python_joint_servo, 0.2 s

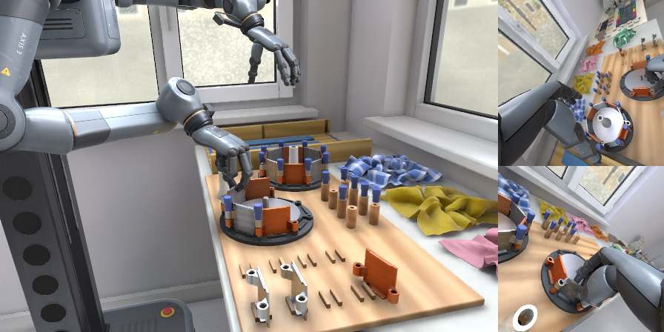R joints -23 30 -41 123 -38 -85 92, 359 -237 83, 10 -9 -99, 69 -71 13, 5, tips 16 36 123, 24 57 125, 6 57 124, -14 42 56. L joints 76 55 -76 105 -106 47 -158, 499 -30 274, 1 -1 -100, -65 76 -1, 96, tips 17 13 122, 29 -106 123, 6 -107 125, -18 -107 121. Torso joints 757. Base. Camera 236 -916 368, 20 92 -34, 97 -23 -4
right.servo_j([-0.408, 0.528, -0.708, 2.142, -0.658, -1.477, 1.603])
right.gripper.move(0.005)
right.move_thumb(0.016, 0.036, 0.123)
right.move_index(0.024, 0.057, 0.125)
right.move_middle(0.006, 0.057, 0.124)
right.move_ring(-0.014, 0.042, 0.056)
left.servo_j([1.325, 0.953, -1.328, 1.833, -1.847, 0.812, -2.758])
left.gripper.move(0.096)
left.move_thumb(0.017, 0.013, 0.122)
left.move_index(0.029, -0.106, 0.123)
left.move_middle(0.006, -0.107, 0.125)
left.move_ring(-0.018, -0.107, 0.121)
torso.move(0.757)
base.move(0.000, 0.000, 0.000)

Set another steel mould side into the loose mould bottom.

right.servo_j([-0.382, 0.565, -0.700, 2.211, -0.610, -1.500, 1.538])
right.gripper.move(0.023)
right.move_thumb(0.016, 0.026, 0.123)
right.move_index(0.025, 0.066, 0.125)
right.move_middle(0.006, 0.065, 0.124)
right.move_ring(-0.014, 0.039, 0.062)
left.servo_j([1.328, 0.952, -1.326, 1.832, -1.843, 0.815, -2.760])
torso.move(0.755)
